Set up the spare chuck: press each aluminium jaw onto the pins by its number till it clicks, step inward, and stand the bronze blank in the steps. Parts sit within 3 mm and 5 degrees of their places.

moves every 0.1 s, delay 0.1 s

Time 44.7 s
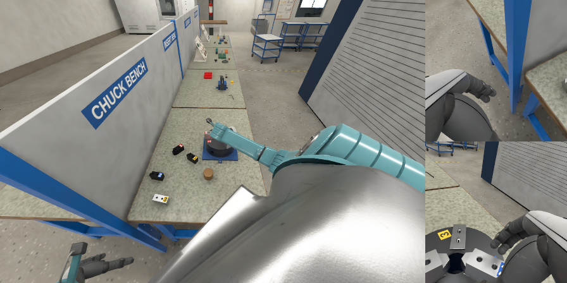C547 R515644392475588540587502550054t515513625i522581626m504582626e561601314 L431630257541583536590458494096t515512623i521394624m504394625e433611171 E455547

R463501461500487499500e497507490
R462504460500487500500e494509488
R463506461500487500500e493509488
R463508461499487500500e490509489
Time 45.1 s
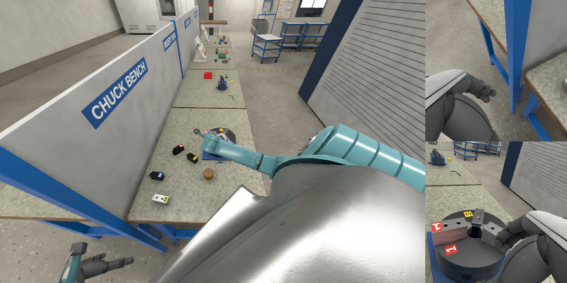C547 R500644376470588535576501565054t515512625i522581626m504582626e560604310 L431630257541583536590458494096t515512623i521394624m504394625e433611172 E455547

R463510461499487500500e488509489
R463510461500487500500e487509489
R463511462500487500500e485509488
R463512462500487500500e484508488
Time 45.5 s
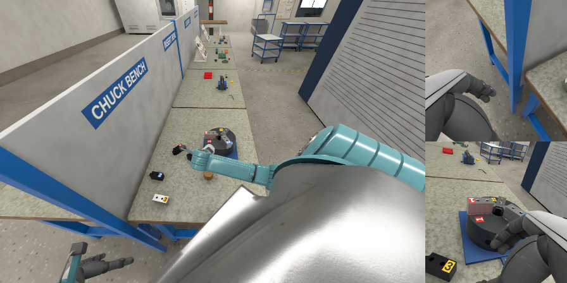C547 R484647359464589529563500578054t515512625i522581626m504582626e556607305 L431630257541583536590458494096t515512623i521394624m504394625e433611171 E455547

R463513462500488500500e483508488
R463514462500488500500e481507488
R463515463500488500500e480507488
R463515464500487500500e480506488
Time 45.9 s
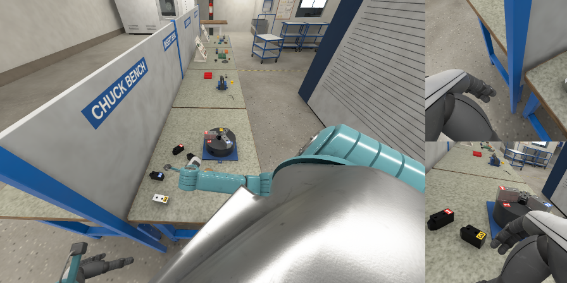C547 R468653343460589522548500588054t515512625i522581626m504582626e548611300 L431630257541583536590458494096t515512623i521394624m504394625e433611172 E455547

R463516464500487500500e479505488
R464517465500488500500e477503488
R466519467500489500500e476502488
R470518473500491500500e478501490
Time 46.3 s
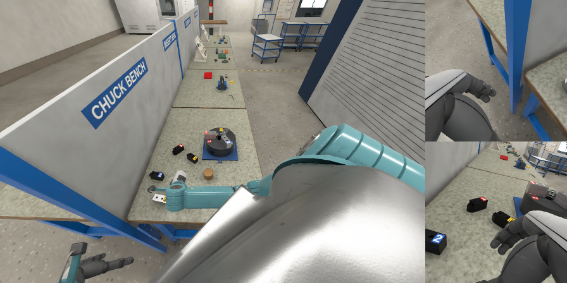C547 R452660327457589515531499595054t515512625i522581626m504582626e538613295 L431630257541583537590458494096t515512623i521394624m504394625e433611172 E455547

R475516480499493500500
R483514488499496501500
R490511495500498501500
R496506498500499500500
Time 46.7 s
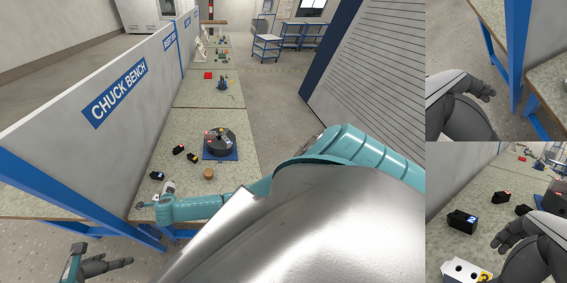C547 R442667318456589510521500598054t515512625i522581626m504582626e530613291 L431630257541583536590458494096t515512623i521394624m504394625e433611172 E455547

hold
hold
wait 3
R500500501
hold
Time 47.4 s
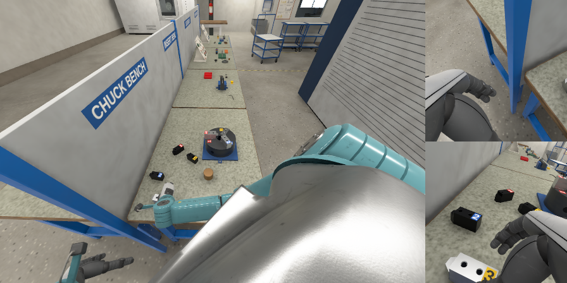C547 R440668317455589509520500598054t515512625i522581626m504582626e529613290 L431630257541583536590458494096t515512623i521394624m504394625e433611171 E455547

hold
R500500501
hold
R499501500t500501500i500499500m500498500
R496508500
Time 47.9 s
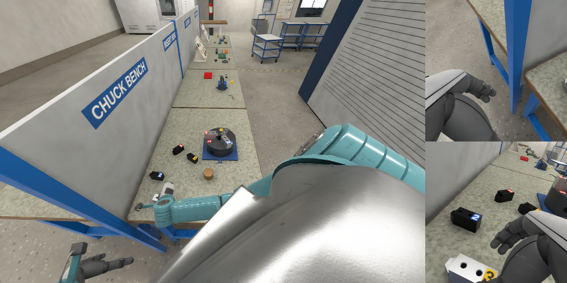C547 R440668318456589509520500598054t515512625i522581626m504582626e529613291 L431630257541583536590458494096t515512623i521394624m504394625e433611171 E455547

R492515500t500503500i500497500m500497500
R490520501t500504500m500499500
R489521502t500509499i499494499m500498499
R491518502t500503500i500497500m500496500
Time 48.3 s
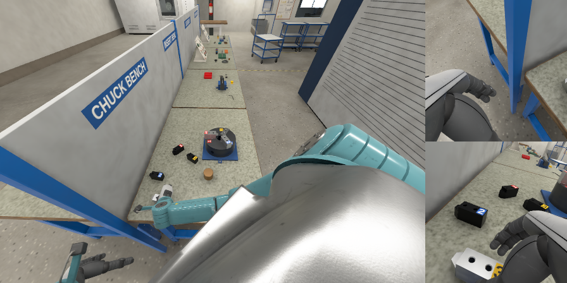C547 R437675318456589509520500598048t515516625i522578626m504579626e524613289 L431630257541583536590458494096t515512623i521394624m504394625e433611172 E455547

R493513501t500504499i500496499
R496508500t500500501i500498500m500499500
R498504500t500506500i500493500m500495500
R499502501t500509500i500491500m500489500
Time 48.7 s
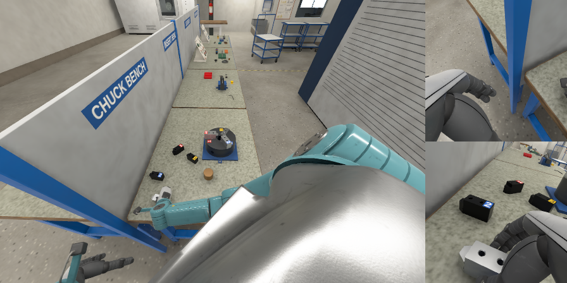C547 R434680318455589509520500598040t515520624i521573625m504576625e519611288 L431630257541583536590458494096t515512623i521394624m504394625e433611172 E455547

Rt500505499i500497500m500497500
Rt501510498i500494499m500497499
Rt501517495i499490497m500497498
hold
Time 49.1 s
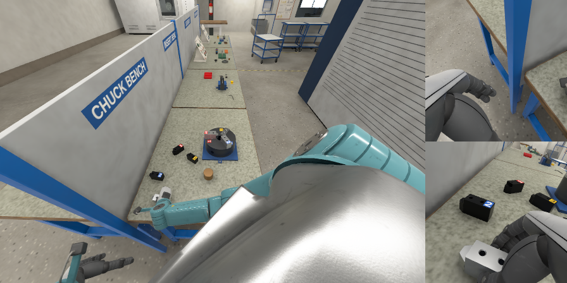C547 R434680319456589509520500598029t515526624i521569625m504570625e518611288 L431630257541583537590458494096t515512623i521394624m504394625e433611172 E455547

Rt502517496i499488497m500494499
Rt502516496
hold
R500498500
R501490501500499500500
R503480505500498500500
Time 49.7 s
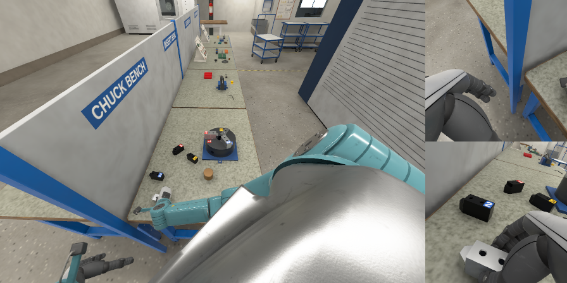C547 R434680319456589509520500598027t515526624i521568625m504569625e518611288 L431630257541583536590458494096t515512623i521394624m504394625e433611171 E455547

R508471515500496500500e522501519
R513465525500494500500e529499528
R517462533500492500500e533496533
R519462536500491500500e533492535
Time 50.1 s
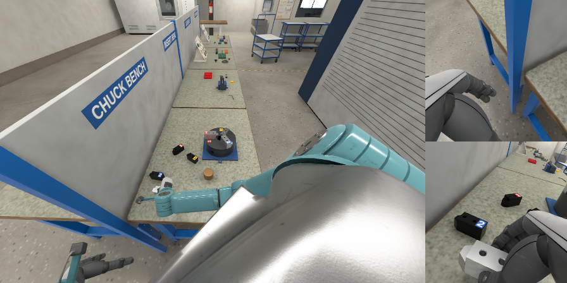C547 R438667326455589506513500599027t515526624i521568625m504569625e527612295 L431630257541583537590458494096t515512623i521394624m504394625e433611171 E455547

R519463538500490500500e532487536
R519464539500490500500e531483536
R519465539500490501500
R519466537500490500500
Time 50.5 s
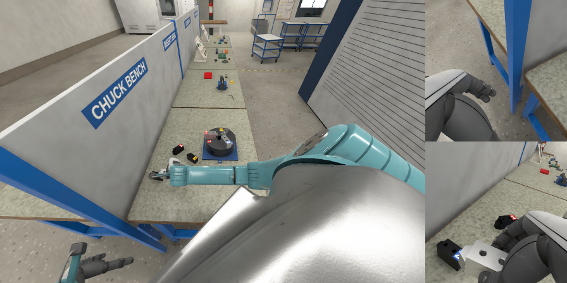C547 R446652342455589500499500600027t515526624i521568625m504569625e540607310 L431630257541583537590458494096t515512623i521394624m504394625e433611171 E455547

R517470532500491500500
R514476527500493500500
R510484519500495500500
R506488513500497500500
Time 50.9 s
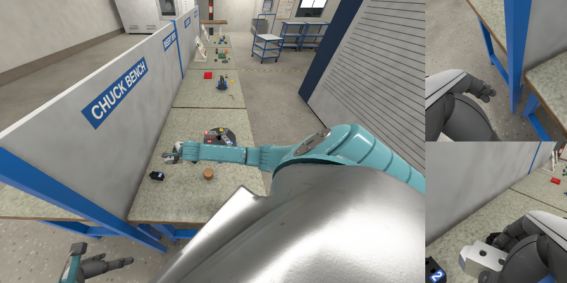C547 R453641354455589494487500599027t515526624i521568625m504569625e550598321 L431630257541583537590458494096t515512623i521394624m504394625e433611171 E455547

R503494506
hold
hold
hold
B496498501
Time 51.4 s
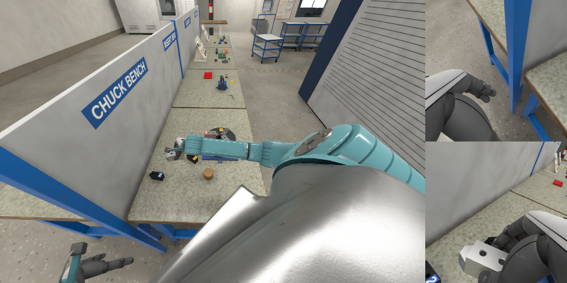C547 R454639357455589493485500599027t515526624i521568625m504569625e552596323 L431630257541583536590458494096t515512623i521394624m504394625e433611171 E455547

B489493504
B481488508
B473483511
B466478514
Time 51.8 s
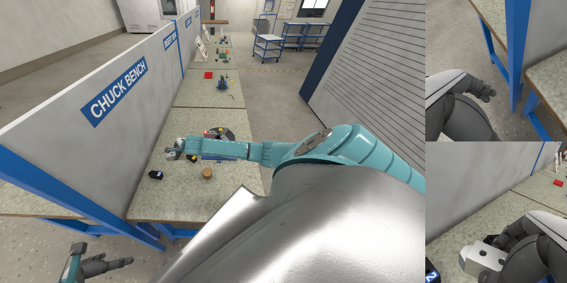C547 R455639356455589493485500599027t515526624i521568625m504569625e553596323 L431630257542583536590457494096t515512623i521394624m504394625e434611171 E455547

B461474516
B456471518
B451468520
B447465522
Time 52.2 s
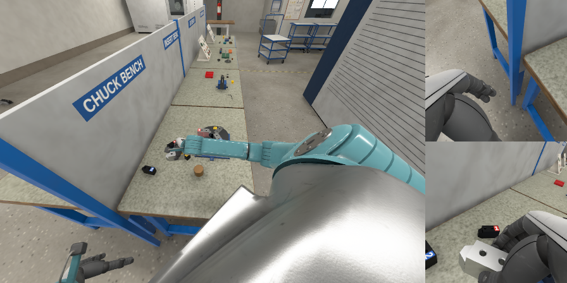C547 R454639357455589493485500599027t515526624i521568625m504569625e553596323 L431630257542583536590458494096t515512623i521394624m504394625e434611171 E455547

B444463523
B442462524
B442462524
B443462524
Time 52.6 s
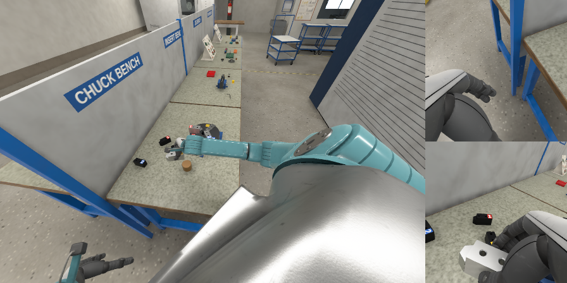C547 R454639357455589493485500599027t515526624i521568625m504569625e552596323 L431630257541583537590458494096t515512623i521394624m504394625e433611171 E455547

B445463523
B447465522
B451468520
Rt503516496m500494498 B455471518
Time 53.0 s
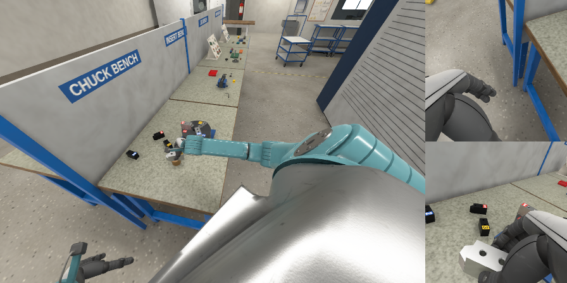C547 R454639357455589493485500599027t515526624i521568625m504569625e552596323 L431630257541583537590458494096t515512623i521394624m504394625e433611171 E455547

B460474516
B466478514
B473483511
B481488508
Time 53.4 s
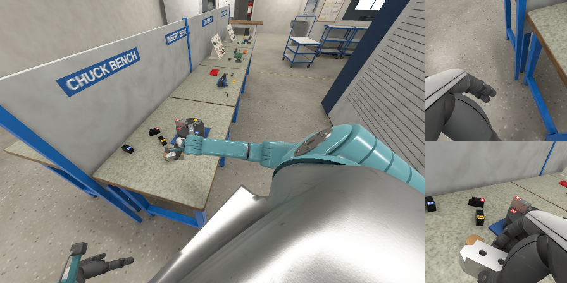C547 R454639357455589493485500599027t515526624i521568625m504568625e552596323 L430630257541583537591458494096t515512623i521394624m504394625e433611172 E455547

B489492505
hold
B500495504
B501487510
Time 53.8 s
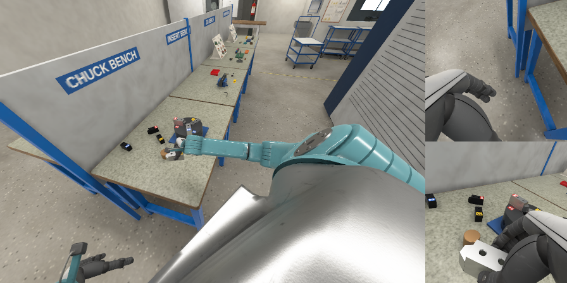C547 R454639357455589493485500599027t515526624i521568625m504568625e552596323 L431630257541583537591458494096t515512623i521394624m504394625e433611172 E455547

B500477517
B500468523
B501460529
B503453535
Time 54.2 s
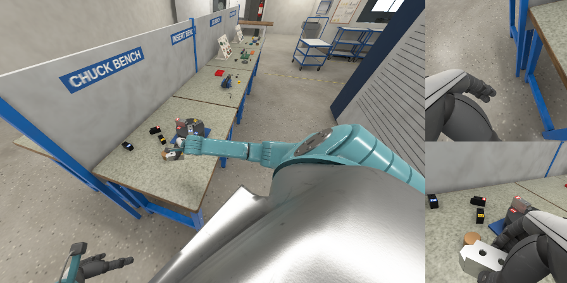C547 R454639357455589494485500599027t516526624i521568625m504568625e552596324 L431630257541583537590458494096t515512623i521394624m504394625e433611172 E455547

B503447540
B504442544
B504438547
B504434549
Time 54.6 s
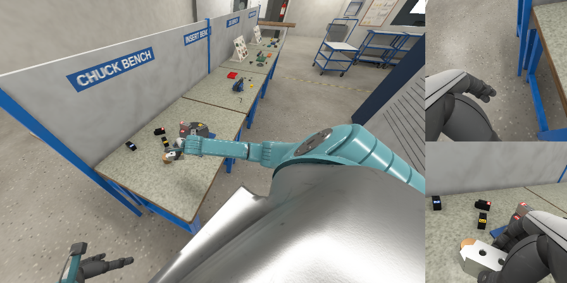C547 R454639357455589494485500599027t516526624i521568625m504568625e553596324 L431630257541583537590458494096t515512623i521394624m504394625e434611172 E455547

B505432551
B505431552
B505431551
Rt501516496 B505432550
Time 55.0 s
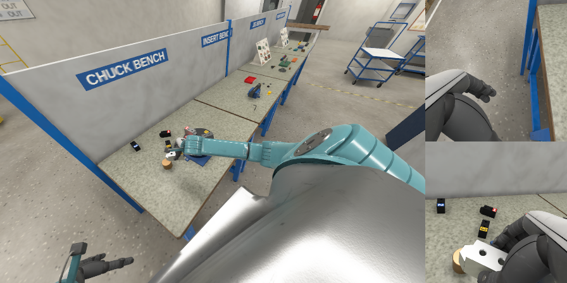C547 R454639357455589493485500599027t516526624i521568625m504568625e552596323 L431630257541583537590458494096t515512623i521394624m504394625e433611171 E455547

B505435549
B504439547
B503443543
B503449538
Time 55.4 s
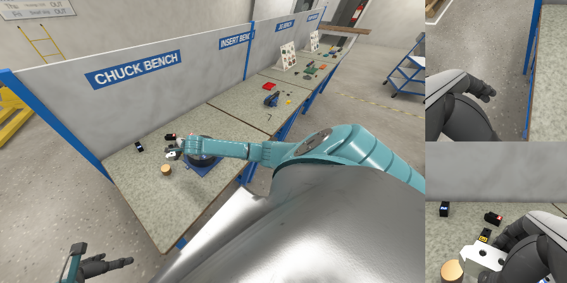C547 R454639356455589493485500599027t515526624i521568625m504568625e552596323 L431630257541583536590458494096t515512623i521394624m504394625e433611171 E455547

B503455533
B502463528
B501471522
B501480515
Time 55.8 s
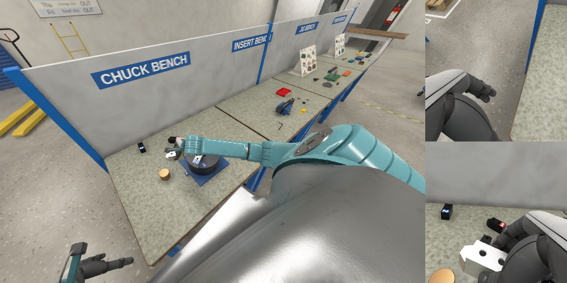C547 R454639356455589493485500599027t515526624i521568625m504568625e552596323 L431630257541584536590458494096t515512623i521394624m504394625e433611171 E455547

B500488509
hold
hold
hold
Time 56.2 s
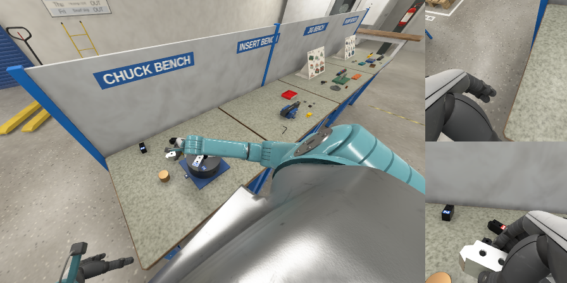C547 R454639356455589493485500599027t515526624i521568625m504568625e552596323 L431630257541583536590458494096t515512623i521394624m504394625e433611171 E455547

hold
hold
R510499504
R520498508
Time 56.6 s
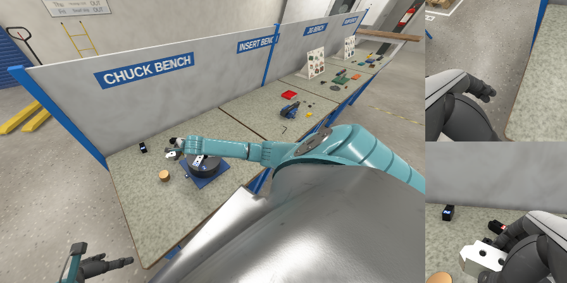C547 R454639357455589493485500599027t515526624i521568625m504568625e552596323 L431630257541583536590458494096t515512623i521394624m504394625e433611171 E455547

R532497513
R540498517500501500500
R546499519
R548500520e540471505
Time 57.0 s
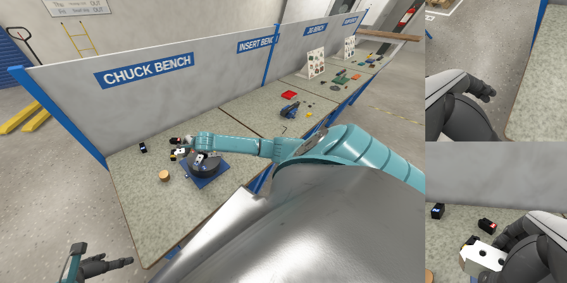C547 R466638362455589494486500599027t515526624i521568625m504568625e563591325 L431630257541583537590458494096t515512623i521394624m504394625e433611171 E455547

R549502520e537468504
R548505520500501500500e533469502
R546510519
R542514518
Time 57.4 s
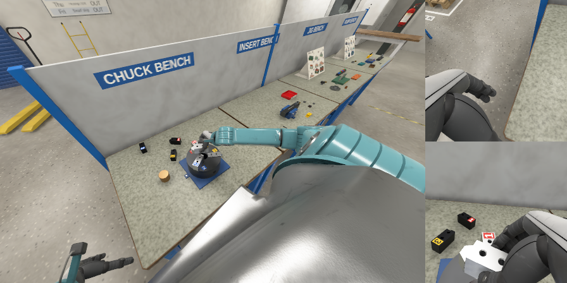C547 R487639370455589494487500599027t515526624i521568625m504568625e579579326 L431630257541583537590458494096t515512623i521394624m504394625e433611171 E455547

R533518514
R522521509
R511519504
R504513501
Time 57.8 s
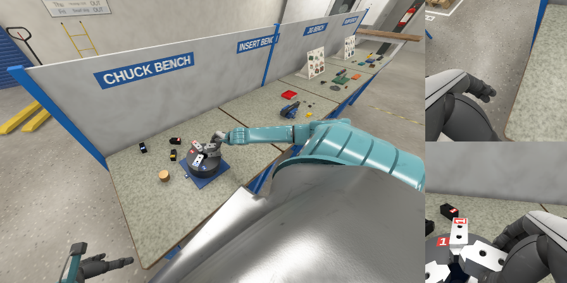C547 R501647376455589494487500599027t515526624i521568625m504568625e585574324 L431630257541583536590458494096t515512623i521394624m504394625e433611171 E455547

R501506500
R500502500
hold
hold
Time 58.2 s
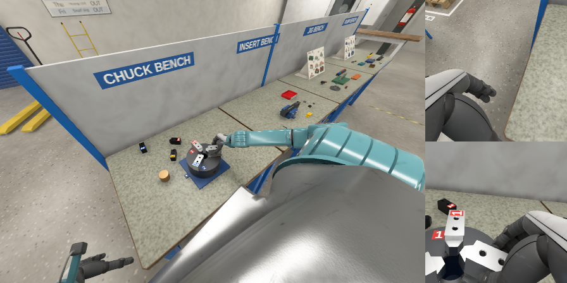C547 R502651376455589494487500599027t515526624i521568625m504568625e584576324 L431630257541583536590458494096t515512623i521394624m504394625e433611171 E455547

hold
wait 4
R500500499500500499500t502518495i500488496m500494497
R501502498499500498500i500487496
R501503499t502519495
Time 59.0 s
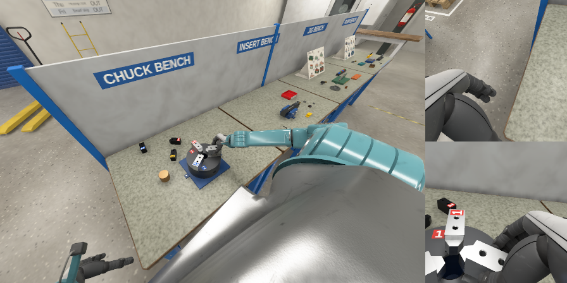C547 R502651376456589494487500599027t515526624i521567625m504568625e584576324 L431630257541583536590458494096t515512623i521394624m504394625e433611171 E455547

R501503500t502521494i500486496m500493497
R500505500t502523493i500485495
R500507500t503527491i499483495m500491497
R500507500t504531488i499480493m500490496
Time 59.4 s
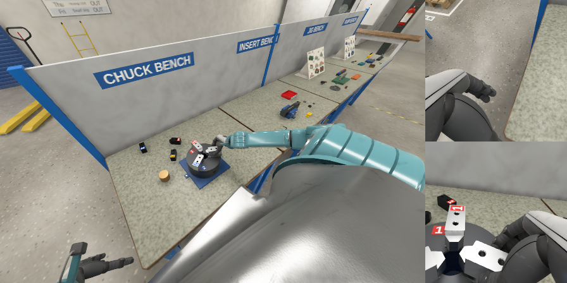C547 R502653376456590493487501599026t514526624i522567625m504568624e584577323 L431630257541583536590458494096t515512623i521394624m504394625e433611171 E455547

R500507500t504532488
R500508500t504533487i499478492m501488496
R500509500
R501510499
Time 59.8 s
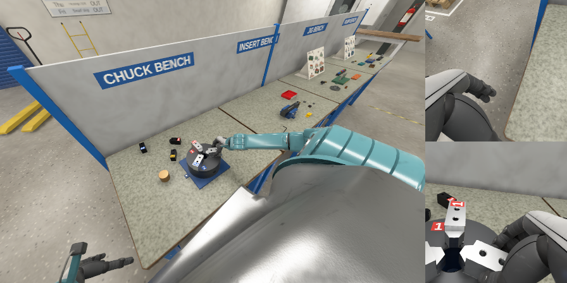C547 R502656376456590494487501599026t515527624i521567625m504568624e582579323 L431630257541583537590458494096t515512623i521394624m504394625e433611172 E455547

R501513499
R500516499
R501517499
R500517499
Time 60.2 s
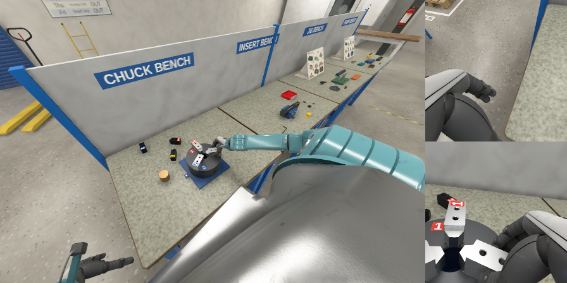C547 R502657377455589494487500599026t515526624i521566625m504567624e582581323 L431630257541583537590458494096t515512623i521394624m504394625e433611172 E455547

R500516499
R500509498t503535486m500491497
R501503498
R500498498
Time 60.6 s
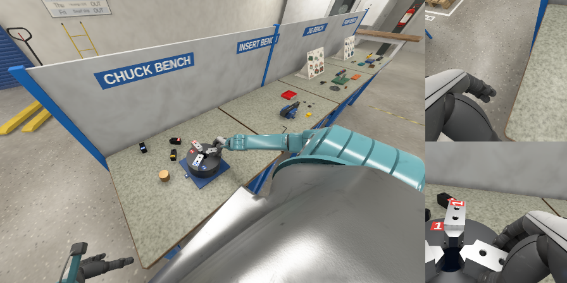C547 R502656377456589494487500599026t515525624i521566624m504566624e582581323 L431630257541583537590458494096t515512623i521394624m504394625e433611172 E455547

R500494498
Rt504533487i499480493m500490497
R500495499t505531489
Rt504529490i500481494m500490497
Rt504527491i500483495m501491497
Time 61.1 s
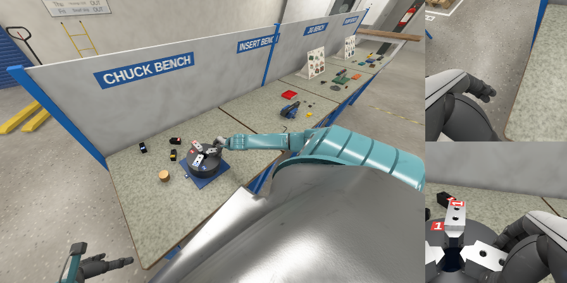C547 R502656376457590494487501599026t514526624i521567625m504568625e583580322 L431630257541583536590458494096t515512623i521394624m504394625e433611171 E455547

R500496499t503520495i500487497m501493498
R500498499t501507498i499495499m500497499
R500499499t500499500i499500500m499500500
Ri499501500m499501500
Rt500499500i500502500m500502500
Rt500498499i500502499m500502499
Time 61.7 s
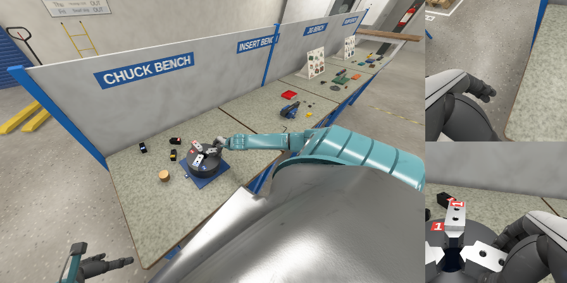C547 R502656376456590494487501599030t514524624i520569626m503570625e583580322 L431630257541583536590458494096t515512623i521394624m504394625e433611172 E455547

R500500500t500493499i500505499m500505499
Rt501492500i500508500m500507500
Rt501495501
R500499500t501497501
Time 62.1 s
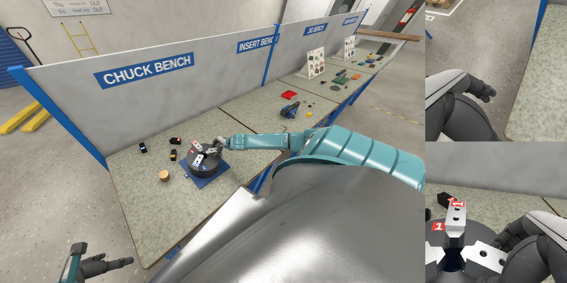C547 R502656376456590493487501599043t514518624i521576625m503576625e583580323 L431630257541583536590458494096t515512623i521394624m504394625e433611172 E455547

R500491500t500493500i500507500m501507500e503491504
R500480500t500488500i500511500m501512500e506483507
R497470499t500485500i500515500m500515500e508479508
R491465497500499500500i500510500m500510500e506480508
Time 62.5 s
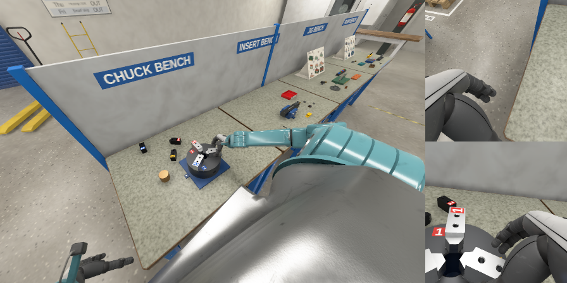C547 R502650376456590494487501599062t515509625i521586625m504586625e584576324 L431630257541583536590458494096t515512623i521394624m504394625e433611171 E455547

R478471492500498501500e498492507
R466481488500497501500
R457495484500496501500
R453504484500496502500
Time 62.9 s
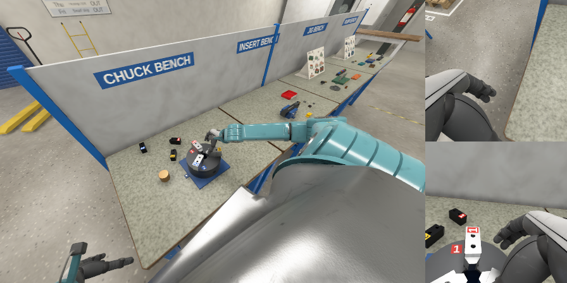C547 R491639372456589492484501599077t515501625i521593625m504593625e583573327 L431630257541583536590458494096t515512623i521394624m504394625e433611172 E455547

R452512483500496502500
R453515484500496501500
R454519484500496501500
R455521484500497501500
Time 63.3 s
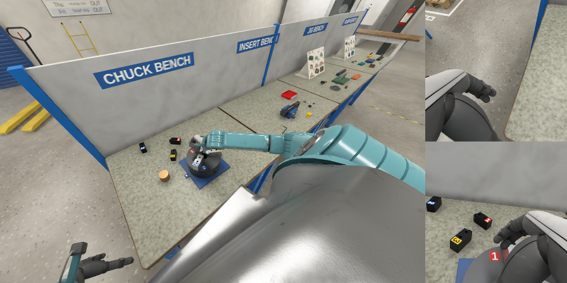C547 R471645365455589489478501598078t515500625i521593625m504593625e569587325 L431630257541583536590458494096t515512623i521394624m504394625e433611172 E455547

R456523484500497502500e461523491
R457524484500497502500e460519491
R459526485500497501500e460517489
R461526486500497501500e461515487
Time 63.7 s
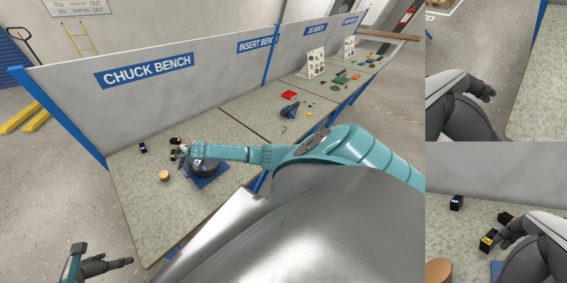C547 R452655358453587487474500596078t515500625i521593625m504593625e553597322 L431630257541583536590458494096t515512623i521394624m504394625e433611172 E455547

R468524489e466511488
R476521492500499501500
R485516495
R491511497
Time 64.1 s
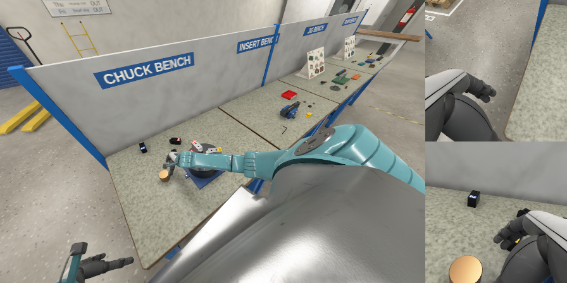C547 R440664354453587485471500596078t515500625i521593625m504593625e538602317 L431630257541583536590458494096t515512623i521394624m504394625e433611172 E455547

R496506498
hold
hold
hold
R495508499t500501500i500499500m500499500
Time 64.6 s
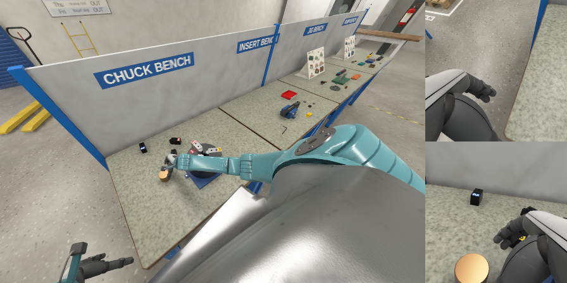C547 R438667353453587486471500596078t515500625i521593625m504593625e535603315 L431630257541583536590458494096t515512623i521394624m504394625e433611172 E455547

R491516499501500500500t501508500i500495500m500497500
R488521498t500503500i500497500
R488521497t500509500i500494500m500496500
R490518497t500501500i500498500m500498500
